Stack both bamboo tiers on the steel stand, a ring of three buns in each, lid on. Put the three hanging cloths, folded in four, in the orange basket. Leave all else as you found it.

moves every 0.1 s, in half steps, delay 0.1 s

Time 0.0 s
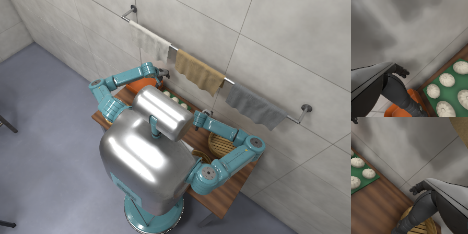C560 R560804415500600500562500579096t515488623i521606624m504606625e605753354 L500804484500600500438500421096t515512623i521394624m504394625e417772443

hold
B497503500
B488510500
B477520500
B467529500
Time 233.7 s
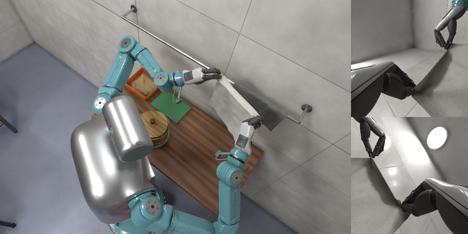C560 R591692355570522568489410542000t515540625i522547625m504547626e561754261 L557692403595521525472591531000t513458624i522452625m503453626e464713460

R526570498481498521500 L511572487485492521500e533506488
R524572499481498521500 L509572489485490521500e533506488
R520572499483500523500 L508572494483490523500e531504486
R518572499481500523500 L507572492483492523500
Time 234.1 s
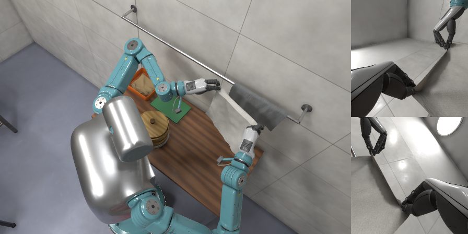C560 R596708355564542564502415553000t515540625i522547625m504547626e559754255 L559708401588539527456588518000t513458624i522452625m503453626e471714458

R516570497481498523500 L505572490485492523500
R514572495481498523500 L503572488485490525500
R514572493481498523500 L499572486483490525500e535508480
R514572495481498523500 L497572484483490523500
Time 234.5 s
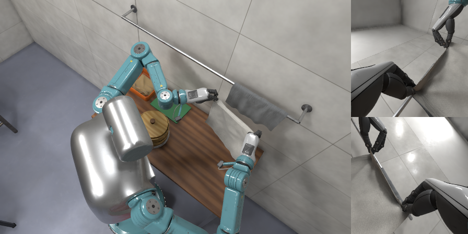C560 R599726353553562557516426565000t515541625i523548625m504547626e557754251 L559726398577558527439579503000t513458624i522452625m503453626e478717455

R512572495481498523500 L495572484483490523500
R510572497481498523500 L495572484483490525500
R510572497481498523500 L493572484485490525500e531518482
R508572498481498523500 L491570483485490523500e529516482
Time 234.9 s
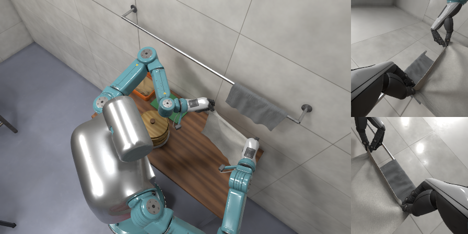C560 R600742353540577549527439575000t515541625i523548625m504547626e557754250 L558742394563574524426567490000t513458624i522451625m503453626e486721451

R506572500481498523500 L489572483483490523500
R504572500481498523500 L489572485483490523500
R502572498481498521500 L489572485485492523500
R500570496481498521500 L489570485485492523500e519532485
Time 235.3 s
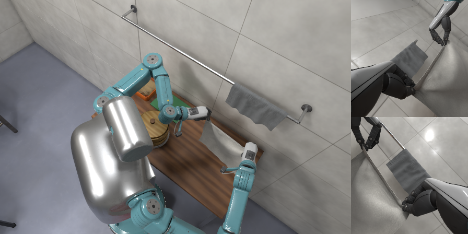C560 R600756352527588540534453581000t515541625i523548625m504547626e557756252 L555756391551584520418554479000t513458624i522451625m503453626e491728447

R500566494483500519500 L487566485485492521500e515528487
R500558494485500517500 L487560485487492519500
R500546496489498515500 L491546489491494515500
R500532498491498511500 L494532492493496510500
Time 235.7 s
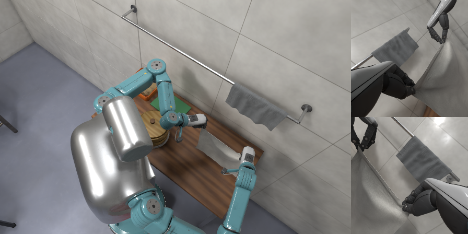C560 R599769351515594530538466586000t515541625i523548625m504548626e557757253 L553769388538592514414540470000t513457624i522451625m503453626e494734445

R500518500 L496516498
L498504500
hold
hold
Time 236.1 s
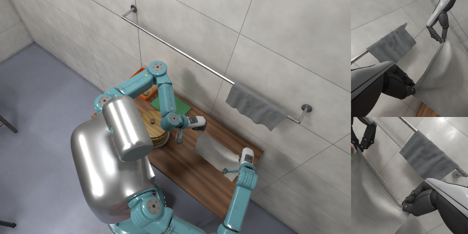C560 R599771351512595528539469587000t515541625i523548625m504548626e557757254 L552771387535593513413538468000t513457624i522451625m503453626e495735444

R502498500
hold
hold
hold
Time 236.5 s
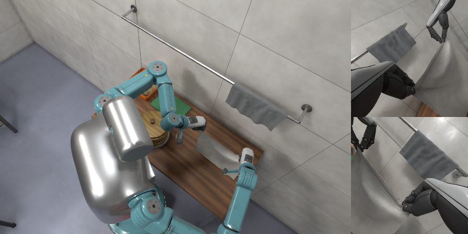C560 R599771351512595528539469587000t515541625i523548625m504548626e557757254 L552771387535593513413538468000t513457624i522451625m503453626e495735444

hold
hold
hold
hold
